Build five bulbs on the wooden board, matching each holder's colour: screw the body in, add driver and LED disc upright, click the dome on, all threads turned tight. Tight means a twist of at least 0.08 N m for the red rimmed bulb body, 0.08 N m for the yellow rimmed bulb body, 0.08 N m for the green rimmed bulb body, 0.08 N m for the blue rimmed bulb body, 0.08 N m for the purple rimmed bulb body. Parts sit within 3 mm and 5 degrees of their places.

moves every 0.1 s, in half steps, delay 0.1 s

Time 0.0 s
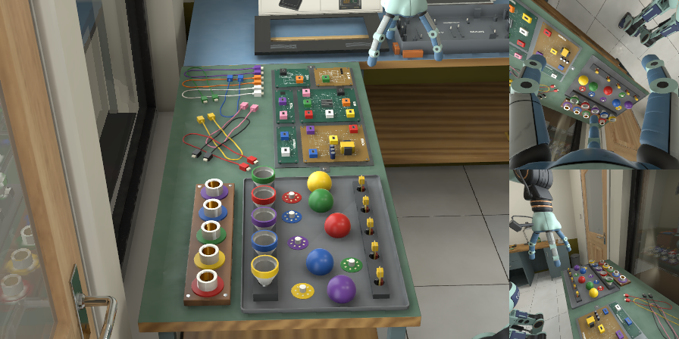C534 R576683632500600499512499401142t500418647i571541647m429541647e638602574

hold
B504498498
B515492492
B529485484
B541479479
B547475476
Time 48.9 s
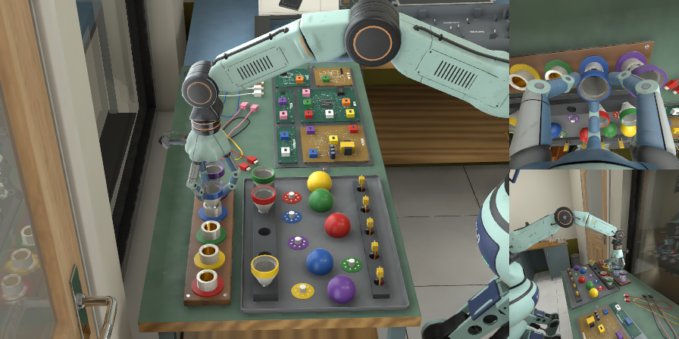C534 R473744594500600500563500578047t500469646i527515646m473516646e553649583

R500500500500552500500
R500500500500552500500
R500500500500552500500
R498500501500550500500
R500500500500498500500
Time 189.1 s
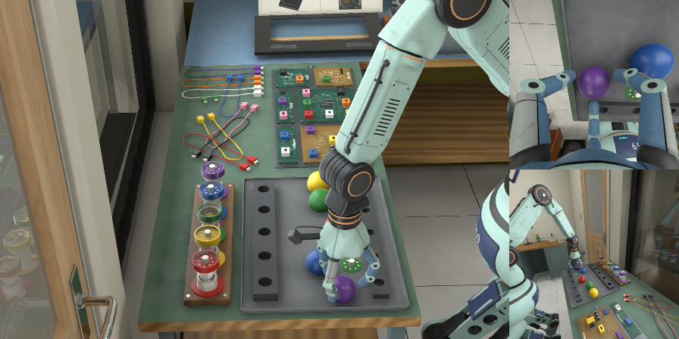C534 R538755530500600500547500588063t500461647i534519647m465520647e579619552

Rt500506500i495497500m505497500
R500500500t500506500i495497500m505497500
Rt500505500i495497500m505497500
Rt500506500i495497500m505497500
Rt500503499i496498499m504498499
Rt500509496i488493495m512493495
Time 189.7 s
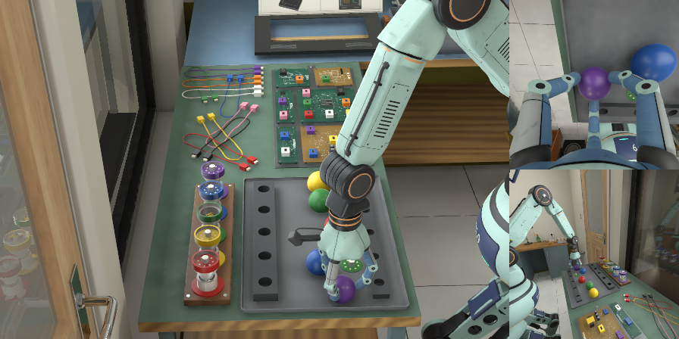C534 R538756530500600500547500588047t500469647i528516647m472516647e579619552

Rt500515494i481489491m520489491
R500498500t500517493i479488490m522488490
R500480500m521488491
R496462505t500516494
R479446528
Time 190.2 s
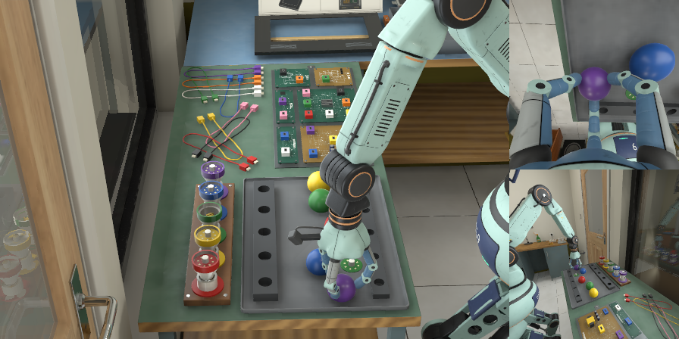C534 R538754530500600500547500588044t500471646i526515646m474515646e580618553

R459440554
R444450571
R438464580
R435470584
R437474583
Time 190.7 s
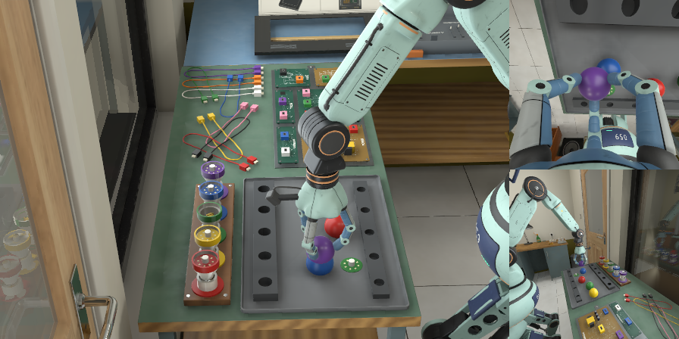C534 R525740547500600499547501588044t500471646i526515646m474515646e582614564

R436478585
R435480584
R433482585
R435484584
R433484585
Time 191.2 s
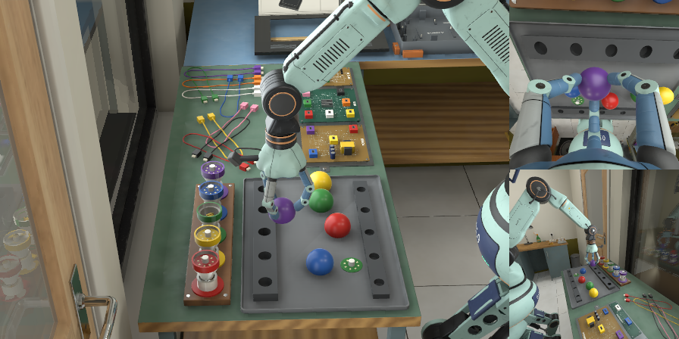C534 R509735568500600499547501588044t500471646i526515646m474515646e577618571

R435484584
R435484584
R435486584m520487490
R433488585
R433490585
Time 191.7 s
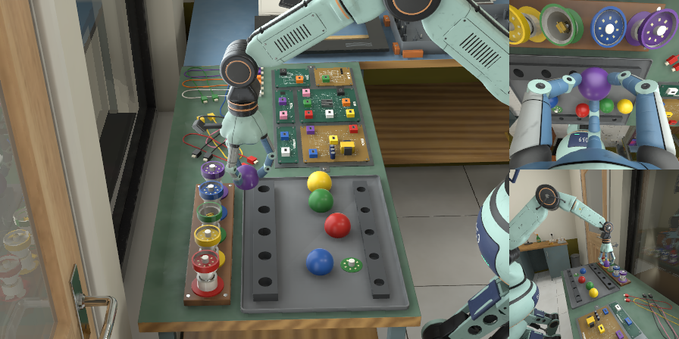C534 R490730591500600499547501588044t500471646i526515646m474515646e567628581

R433494585
R438502577
R456518556
R477530527
R492522509503500501500
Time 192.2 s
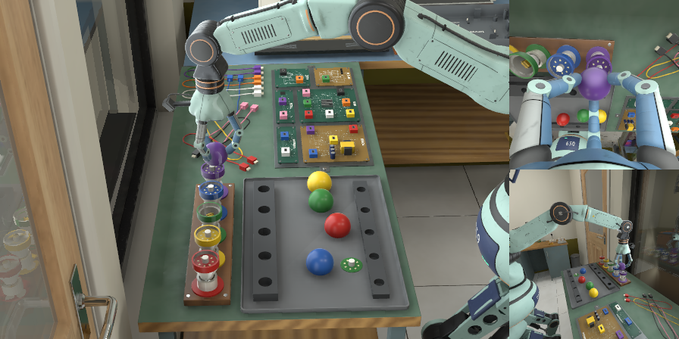C534 R474731612500600499547501588044t500471646i526515646m473515646e556647591

hold
hold
hold
R500508500
R498518501
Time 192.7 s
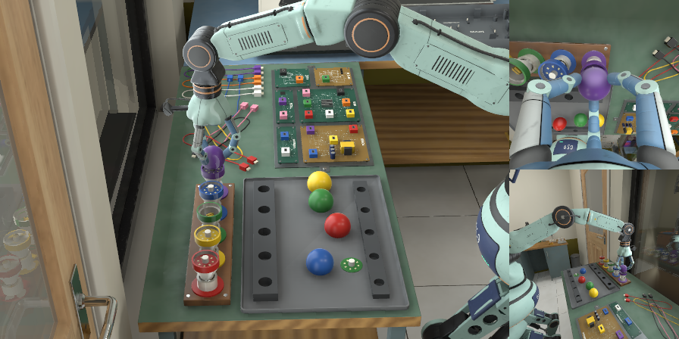C534 R473734613500600500547500588044t500471646i526515646m473515646e555649592

R497518499
R499516498
R500518500
R500522500
R500530500
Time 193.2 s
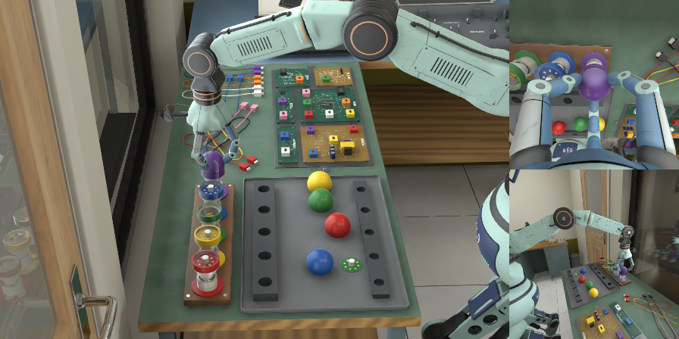C534 R473737613500600500547500588044t500471646i526515646m473515646e554651592

R500536500m521489491
R501538502
hold
hold
R500520500
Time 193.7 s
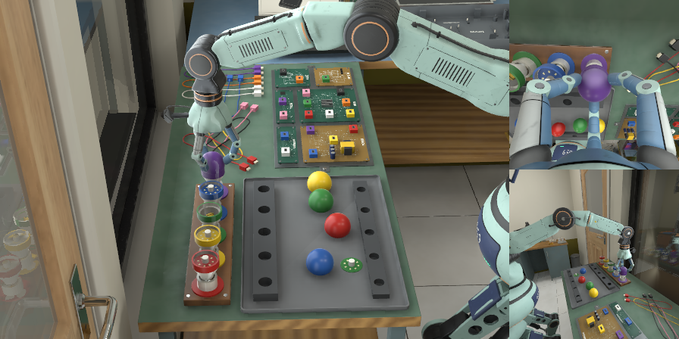C534 R473738613499600500547500588044t500471645i526516645m473515645e554651592

R500508500
R500502500
R501496502
R501494502
R500496500
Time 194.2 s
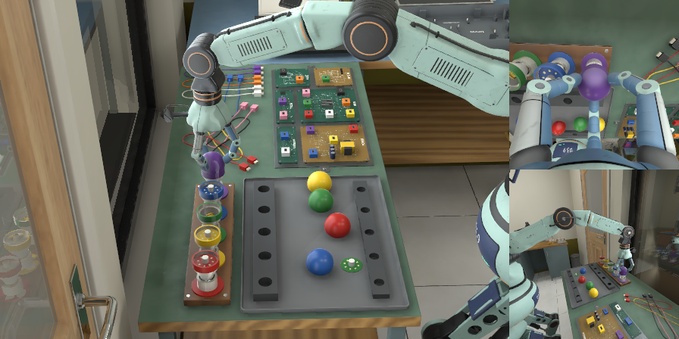C534 R473738613500600500547500588044t500471646i526515646m473515646e554651592

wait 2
R500498500t500508498i490494497m511494497
R500500500t500499500i500499500m501500500
Rt500498500i502501500m498501500
R500496500t500496500i503502500m497502500
R500478500t500490500i509505500m491505500
R506460494t500488500i510506500m491506500
R529456470t500491500i507504500
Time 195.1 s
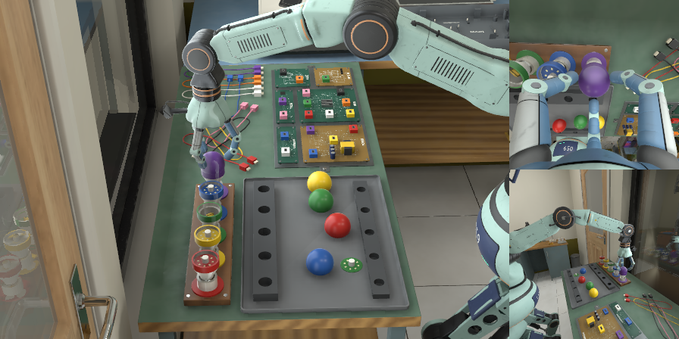C534 R473734613500600500547500588059t500462646i532519646m467519646e554650592

R552462442
R568480426
R571502420
R573514419
R573518419
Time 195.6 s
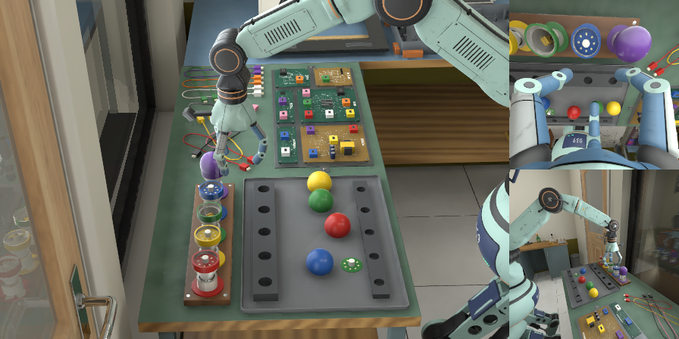C534 R491729593499600501547500588071t500456646i537522646m462522646e568627581

R571518420
R571522420
R571524420
R571524420497500499500
R571526420
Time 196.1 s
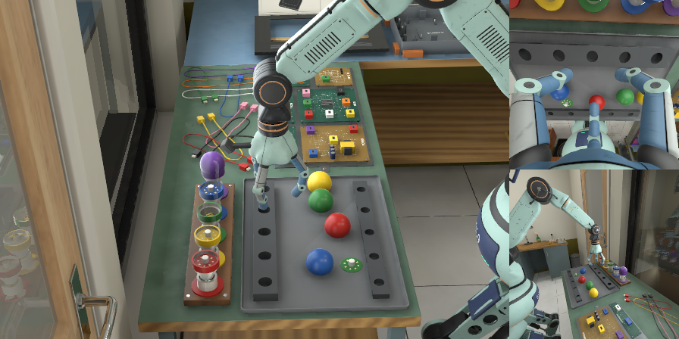C534 R510735571499600500547500588071t500456646i537522646m462522646e578617572

R571528420
R568534422
R565538425
R546540448
R524538474
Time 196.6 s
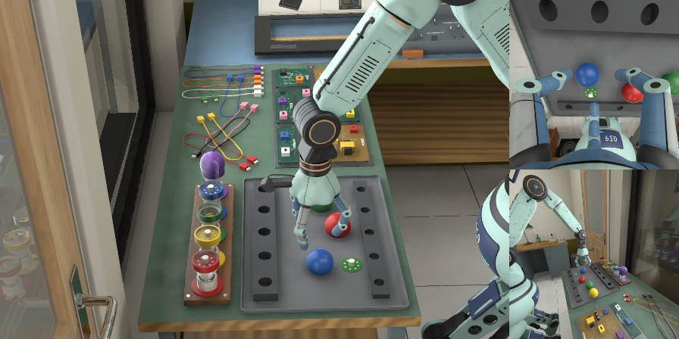C534 R528745551499600500547500588071t500456646i537522646m462522646e582614564

R508524491
R501508497
R500500500
hold
R498504501t500505500i496498500m504497500
R498526501
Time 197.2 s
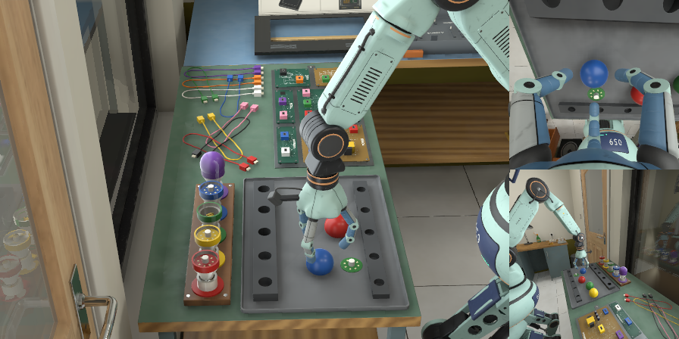C534 R529748550500600500547500588071t500456646i537522646m462522646e580616563

R498546501i496498500
R500540500t500504500i496498500m504498500
R500522500t500504500i496498500m504498500
R500508500t500504500i496498500m504498500
Rt500504500i496498500m504498500
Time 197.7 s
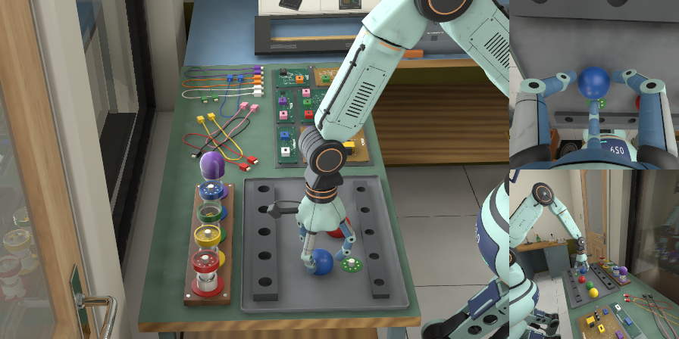C534 R529756550500600500547500588057t500464646i531518646m468518646e575620562

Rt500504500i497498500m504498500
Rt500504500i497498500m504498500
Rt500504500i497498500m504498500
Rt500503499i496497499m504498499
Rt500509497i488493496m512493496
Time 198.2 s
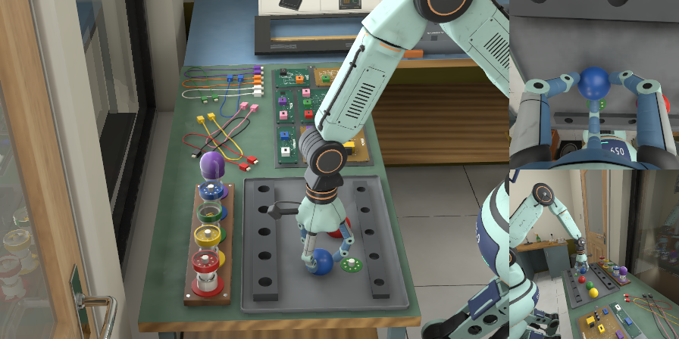C534 R529756550500600500547500588050t500468647i528517646m472517647e575620562

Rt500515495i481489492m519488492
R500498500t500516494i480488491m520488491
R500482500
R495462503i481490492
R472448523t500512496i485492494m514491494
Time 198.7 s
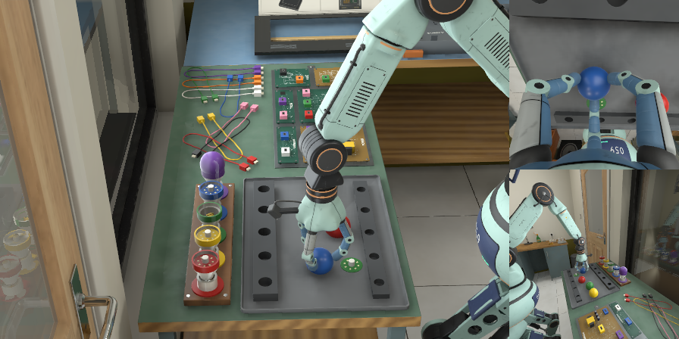C534 R529753550500600500547500588031t500475644i520511643m480512644e578618563

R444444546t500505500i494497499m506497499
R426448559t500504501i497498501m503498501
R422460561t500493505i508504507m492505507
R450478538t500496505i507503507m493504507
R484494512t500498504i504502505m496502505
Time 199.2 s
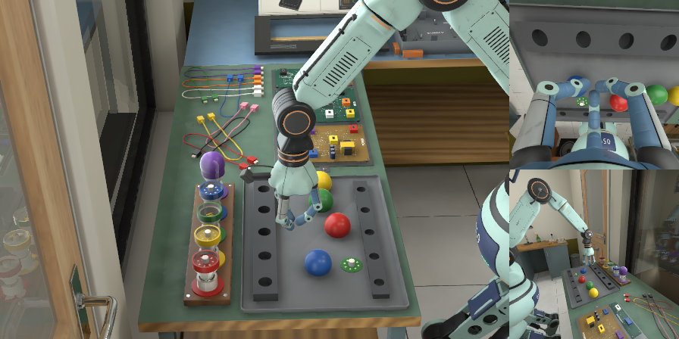C534 R512740563500600499547501588015t500482644i512507643m488507643e576618569

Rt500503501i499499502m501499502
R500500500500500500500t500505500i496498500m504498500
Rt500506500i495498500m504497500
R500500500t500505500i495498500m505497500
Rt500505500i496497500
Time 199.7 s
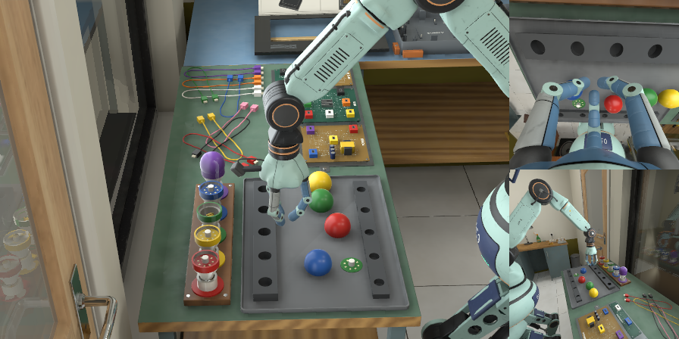C534 R512740564500600499547500588012t500485647i512507647m488507647e576619569

Rt500505500i495497500m505497500
Rt500505500i495497500m505497500
Rt500499500i502501500m498501500
R511500491t500484499i515509499m486509499
R526502478t500477499i525515499m475514499
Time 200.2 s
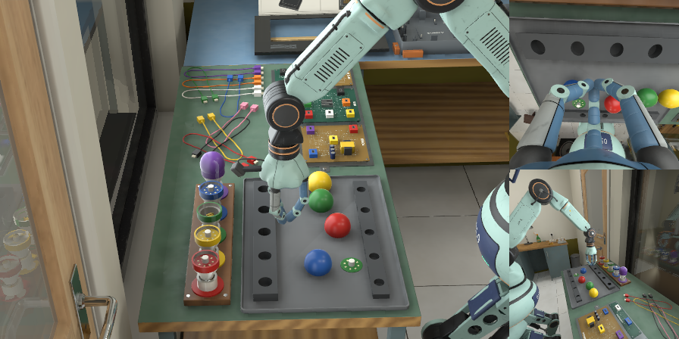C534 R512740563500600499547500588001t500491647i507504647m492504647e576618569

R542502464t500470500i528516500m473516500
R552504454t500478500
R555512452
R552522454500500500500
R535532468t500499500m498501500
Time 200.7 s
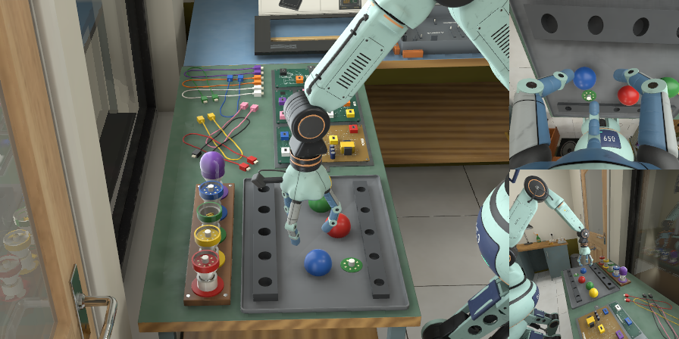C534 R523741554500600500547500588069t500457647i537521647m464521647e582614565

R515534487
R505524497
hold
hold
R500500500
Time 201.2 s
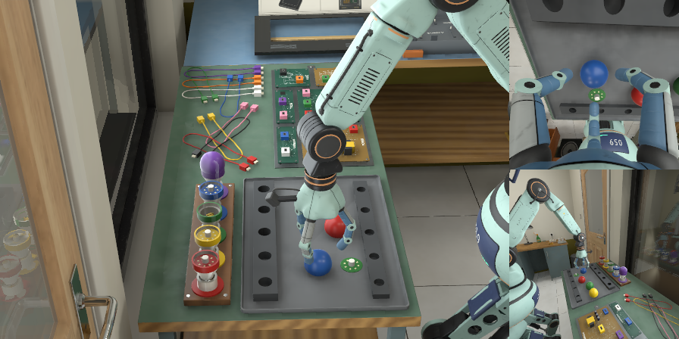C534 R528748549500600500547500588072t500456647i538522647m462522647e580616563

R498502501t500503500i497498500m503498500
R498522501t500505500i495497500m504497500
R498544501t500505500m505497500
R500542500t500505500i495497500m505497500
R500526500t500505500i495497500m505497500
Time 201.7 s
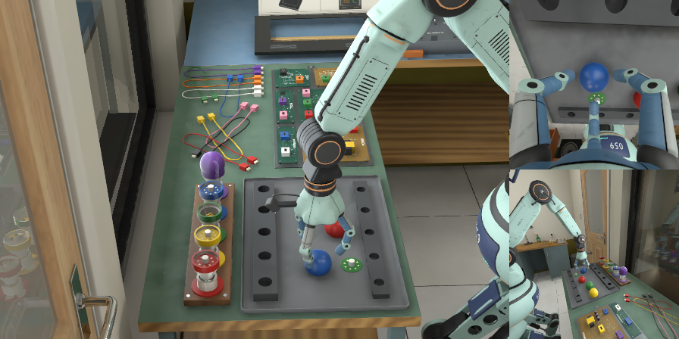C534 R528753550500600500547500588064t500460647i534520647m465520647e577619562

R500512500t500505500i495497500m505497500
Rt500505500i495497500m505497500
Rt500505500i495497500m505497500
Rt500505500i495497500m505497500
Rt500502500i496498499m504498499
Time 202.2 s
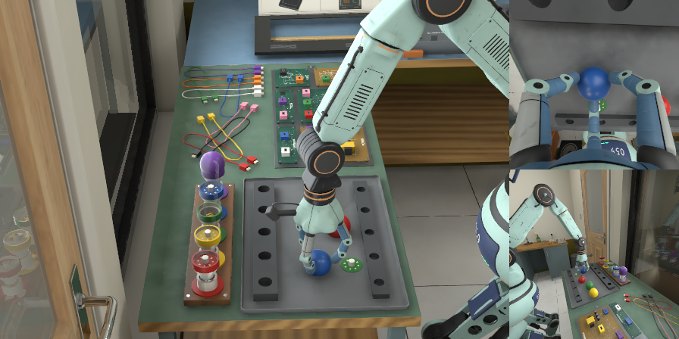C534 R528756549500600500547500588048t500468647i528516647m472516647e575621562

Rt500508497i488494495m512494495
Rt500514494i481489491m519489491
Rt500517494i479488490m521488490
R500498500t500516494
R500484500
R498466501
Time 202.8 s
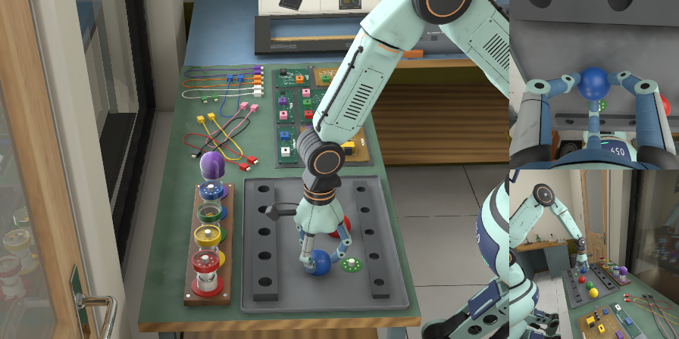C534 R528756549500600500547500588045t500469646i526515646m474515646e575620562

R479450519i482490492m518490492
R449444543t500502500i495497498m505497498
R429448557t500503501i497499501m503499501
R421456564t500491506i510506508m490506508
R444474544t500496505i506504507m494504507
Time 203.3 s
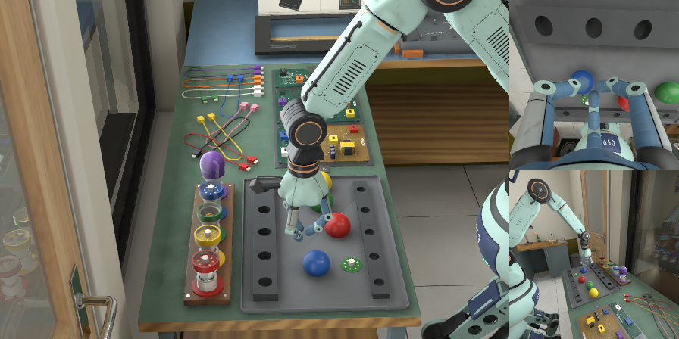C534 R518743557500600500547500588011t500482642i510505640m490506640e578617567

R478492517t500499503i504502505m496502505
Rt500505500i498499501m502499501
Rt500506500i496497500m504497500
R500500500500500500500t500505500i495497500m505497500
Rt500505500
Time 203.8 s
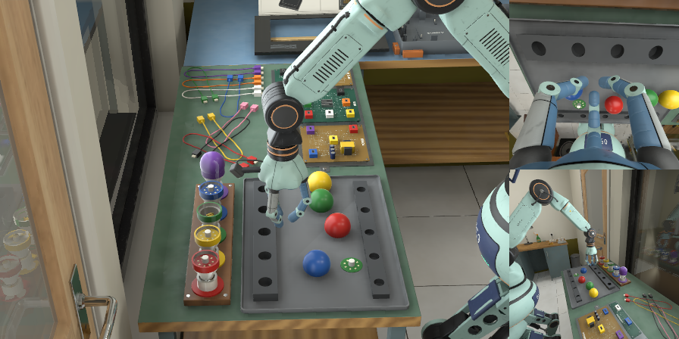C534 R511740563500600500547500588017t500482647i514508647m486508647e576619569

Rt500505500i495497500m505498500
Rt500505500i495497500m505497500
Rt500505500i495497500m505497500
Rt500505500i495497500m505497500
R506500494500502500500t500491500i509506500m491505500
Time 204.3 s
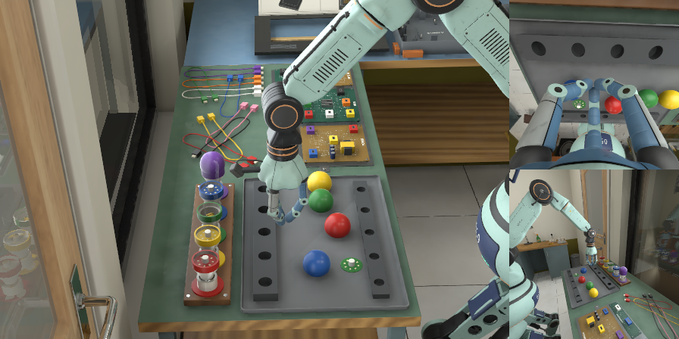C534 R511740563500600500547500588001t500490647i507504647m493504647e576619569

R519500485500508500500t500479500i520512499m480512499
R534502471501514502500t500470500i530517499m471517499
R548502459501518502500t500474500i524514500m476514500
R554506450500522500500
R553518451499522498500
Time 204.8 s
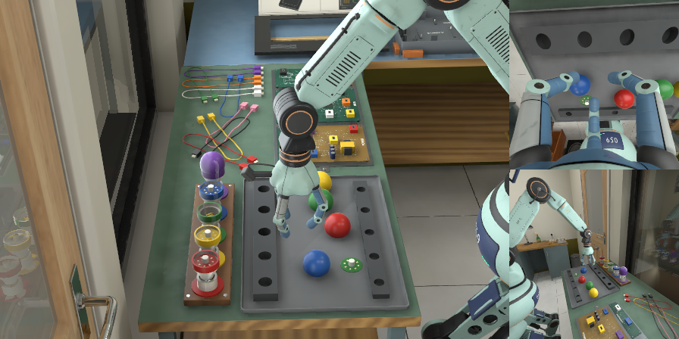C534 R520741556499600500557500582063t500460647i534520647m466519647e581615565

R544526461499522498500
R526534478500518500500
R509530492500512500500
R502516499
R500504500
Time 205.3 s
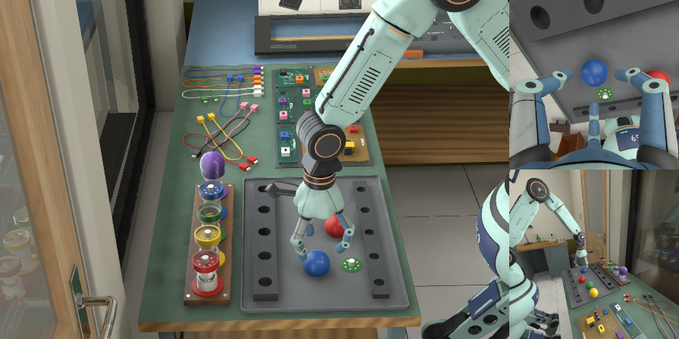C534 R527747549500600500569500572071t500456647i537522647m463522647e580616563

hold
hold
R498534501t500506500i495497500m505497500
R498564501
R498552501t500506499i495497499
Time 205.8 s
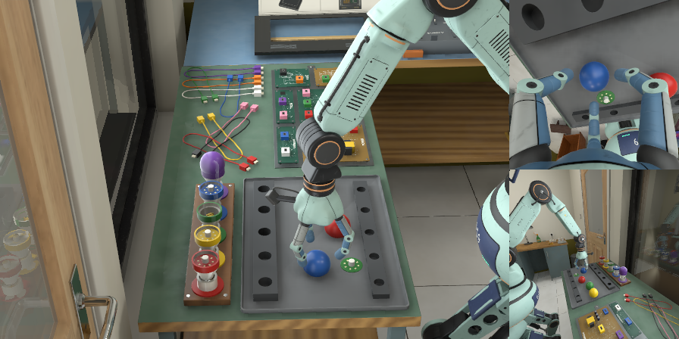C534 R528753549500600500570500572066t500459647i535521647m465520647e578618562

R500526500t500506499i495497499m505497499
R500508500t500506500i495497500m505497500
Rm505497500
Rt500501500i499500500m501500500
Rt500506498i492495497m508495497
Rt500512496i484491494m516491494
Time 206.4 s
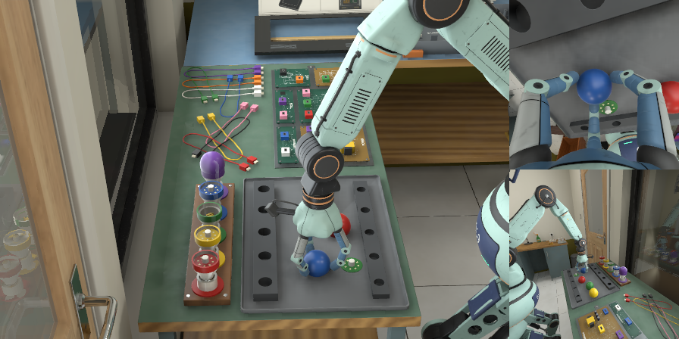C534 R527758549500600500569500572053t500466647i530518647m470517647e573622561

Rt500517494i479488491m521487491
Rm520488492
hold
R500498500
R500482500500498500500
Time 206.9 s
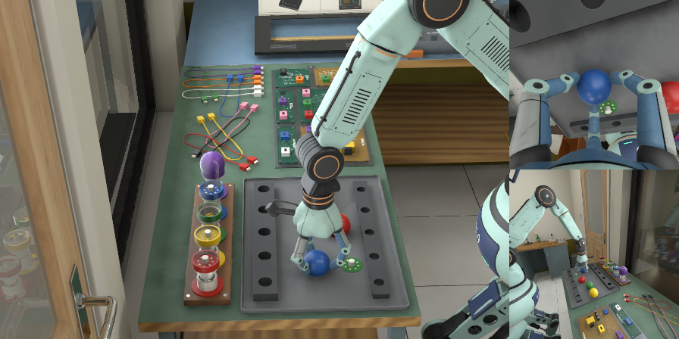C534 R527758549500600500569500572049t500467646i528516646m472516646e573622561

R496462505499494498500
R472448523500490500500
R444442546500488500500
R428450560500488500500
R422460566500488500500
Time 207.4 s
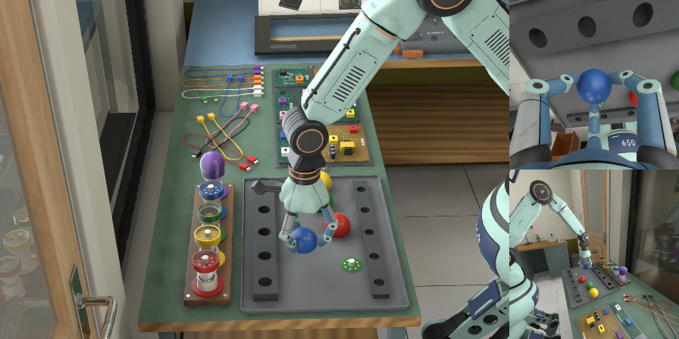C534 R519746556500600500564500577049t500467646i528516646m472516646e577618565

R421464567500488500500
R421466567502486499500
R420470565502486499500
R418470566501488502500
R419472568501488502500
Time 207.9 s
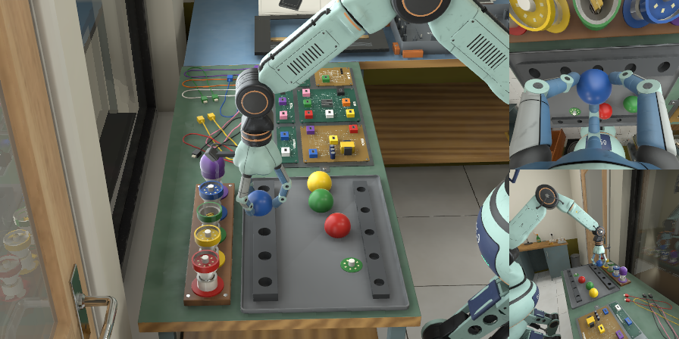C534 R494736576501600500552500585048t500468646i528516646m472516646e568626574

R417474569501488502500
R417482569501488502500
R420490565501488502500
R445510545501490502500
R474528522501492502500
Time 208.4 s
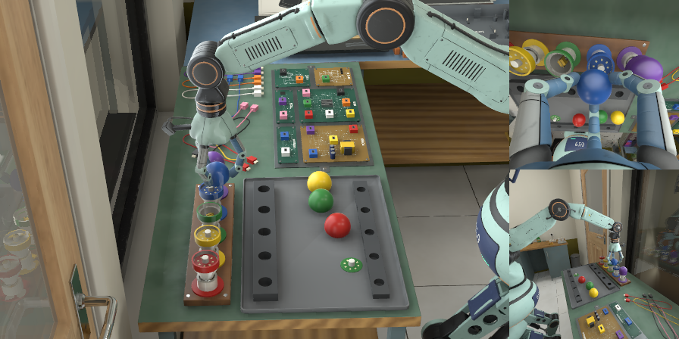C534 R475732592501600500543500590048t500468646i528516646m472516646e558640581

R490522506
hold
hold
hold
R500508500
